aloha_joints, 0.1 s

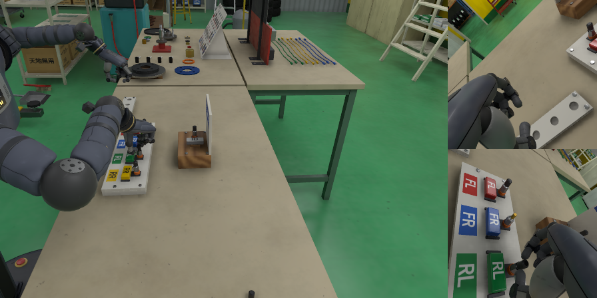R joints 70 35 -85 118 49 -59 39, 458 6 53, 3 4 -100, 64 76 5, 10, tips 17 29 107, 18 62 108, 7 45 63, -10 42 56, -22 42 51. L joints 121 110 -119 126 80 -57 4, 401 419 123, 5 -1 -100, -96 26 -5, 14, tips 17 -27 106, 18 -67 108, 7 -44 74, -10 -40 66, -21 -39 60. Torso joints 654. Base. Camera 478 -926 621, 22 82 -52, 97 -24 3
[2.120, 1.912, -2.070, 2.199, 1.392, -0.994, 0.069, 0.14, 0.017, -0.027, 0.106, 0.018, -0.067, 0.108, 0.007, -0.044, 0.074, -0.010, -0.040, 0.066, -0.021, -0.039, 0.060, 1.225, 0.603, -1.490, 2.062, 0.847, -1.029, 0.682, 0.10, 0.017, 0.029, 0.107, 0.018, 0.062, 0.108, 0.007, 0.045, 0.063, -0.010, 0.042, 0.056, -0.022, 0.042, 0.051, 0.654, 0.000, 0.000, 0.000]

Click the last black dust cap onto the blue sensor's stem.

[2.120, 1.912, -2.070, 2.199, 1.392, -0.994, 0.069, 0.14, 0.017, -0.027, 0.106, 0.017, -0.067, 0.108, 0.007, -0.044, 0.073, -0.010, -0.040, 0.066, -0.021, -0.039, 0.060, 1.236, 0.615, -1.476, 2.075, 0.863, -1.031, 0.679, 0.16, 0.017, 0.027, 0.107, 0.017, 0.068, 0.107, 0.007, 0.044, 0.069, -0.010, 0.041, 0.062, -0.022, 0.041, 0.055, 0.654, 0.000, 0.000, 0.000]
